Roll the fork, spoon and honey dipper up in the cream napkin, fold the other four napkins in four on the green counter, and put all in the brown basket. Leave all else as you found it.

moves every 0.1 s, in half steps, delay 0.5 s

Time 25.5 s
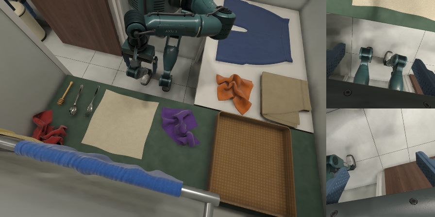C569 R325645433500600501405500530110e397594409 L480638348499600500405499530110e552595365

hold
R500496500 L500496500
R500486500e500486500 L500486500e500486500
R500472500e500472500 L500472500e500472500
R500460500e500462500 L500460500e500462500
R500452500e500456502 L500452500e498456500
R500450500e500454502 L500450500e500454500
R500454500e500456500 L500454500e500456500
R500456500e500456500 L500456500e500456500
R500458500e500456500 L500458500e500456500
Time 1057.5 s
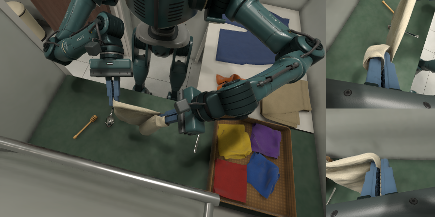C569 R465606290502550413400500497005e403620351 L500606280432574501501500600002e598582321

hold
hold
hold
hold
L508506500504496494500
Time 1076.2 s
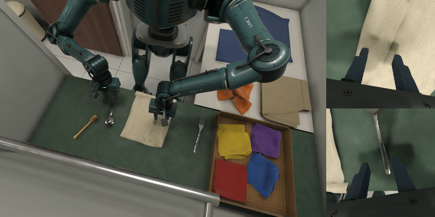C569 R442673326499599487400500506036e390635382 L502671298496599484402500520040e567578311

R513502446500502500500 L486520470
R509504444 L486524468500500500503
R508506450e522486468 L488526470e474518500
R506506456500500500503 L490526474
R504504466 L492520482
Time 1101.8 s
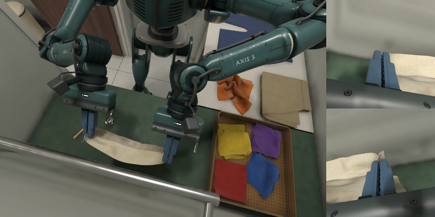C569 R451604267482562423403500522002e408610343 L504602251480562424403500526002e584556320

R496500486 L498500486
R490498472 L496500472
R484498462 L494502460
R482500460 L494504456500502500500
R486502472 L498504468
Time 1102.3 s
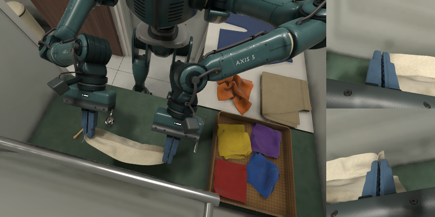C569 R451604267482562423403500522002e408610343 L504602251480562424403500526002e584556320

R494504486502500500500 L502510486502500500500
R500516500504500498500 L504520500504500500500
R502530508506500498500 L504532508506500498500e498504498
R502544512506500500500e492516510 L506544512506500498500
R504550514506500500500e492518512 L506546516506500498500
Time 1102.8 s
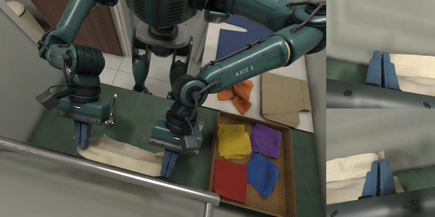C569 R447604259482562423403500522002e409609342 L502603242479562424404500526002e580558318

R506548518508500498500 L508548518508500498500
R508546522510500498500 L508544522510500498500
R510546530512500496500 L508546530512500498500
R512546538512500496500 L510546538512500496500
R512546542512500498500 L514544542512500496500
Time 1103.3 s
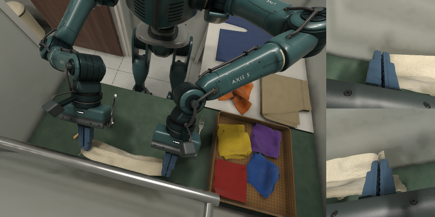C569 R448613260483566427403500522002e408612344 L504612244480566427404500526002e580561317

R514548544514500498500 L514546546512500496500e514504504
R514548546514500496500 L514548546514500496500e508504502
R512548546514500496500 L514548546514500496500
R512548548514500498500 L516548548514500496500
R516548548514500498500 L516548550514500496500
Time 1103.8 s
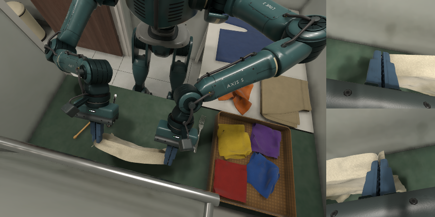C569 R451625269485573434403500522002e407618347 L506624252482573434404500526002e583564317

R518548548514500496500 L516548550514500496500
R516548548514500496500 L516548550514500496500e510508502
R514550550514500498500 L514548550514500498500
R514548550514500498500e498520520 L514546550514500496500
R516548552514500496500e498520520 L516548552514500496500
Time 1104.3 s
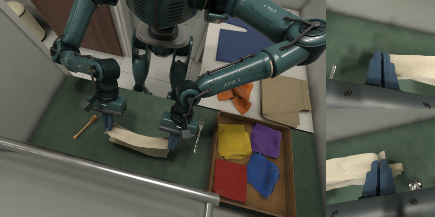C569 R455638282487582444403500522002e407625352 L510637265485582444404500526002e586567317

R516548552514500496500 L516548552514500496500
R516550552514500498500 L516550552514500496500
R516550550514500498500 L516550552512500496500
R516550550512500496500 L516548550512500496500
R516548550512500496500 L516548550514500498500e504520500
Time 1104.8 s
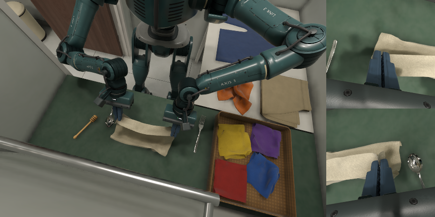C569 R459651296490588454403500522002e407632358 L515650279488588455403500526002e588571317

R514548550514500498500 L516548552514500498500e504518500
R514546548514500498500 L514544550512500496500e500518498
R514542546512500496500 L514540546512500496500e498518498
R514538544512500496500 L514538544512502496500e504518500
R514536544512500498500 L514536544512500498500e512530504
